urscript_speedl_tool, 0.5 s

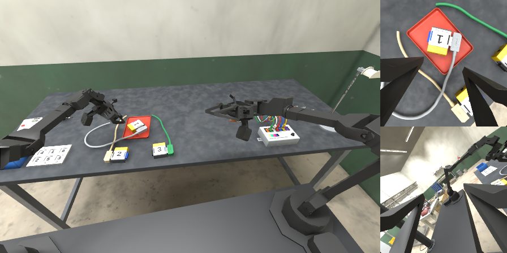R 75 339 458, -94 -10 -32, -33 48 81, 66. L -354 537 677, 30 89 34, 65 7 -76, 66. Camera 665, 0 66 75, 100 0 0

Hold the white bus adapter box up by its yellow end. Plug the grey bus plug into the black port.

speedl(in_tool([0.000, 0.000, 0.000, 0.00, 0.00, 0.00]), a=5) # right
rq_move(0) # right
speedl(in_tool([-0.003, 0.001, -0.001, 0.00, -0.01, -0.01]), a=5) # left
rq_move(0) # left
